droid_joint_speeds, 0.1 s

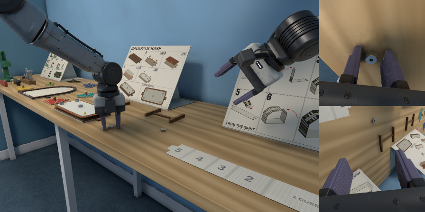R joints -27 40 -86 116 -72 -45 158, -46 -43 174, 48 59 -65, 41 50 76, 71. L joints -24 42 -40 102 14 -56 62, 123 291 14, 0 0 -100, 26 -97 0, 34. Torso joints 650. Base. Camera -569 145 275, 96 -2 -27, -3 -100 -1

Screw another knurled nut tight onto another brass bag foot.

[0.00, 0.00, 0.00, 0.00, 0.00, 0.00, 0.00, 0.25, 0.01, -0.01, 0.01, 0.01, 0.02, -0.07, 0.02, 0.64, 0.000, 0.000, 0.000, 0.00]
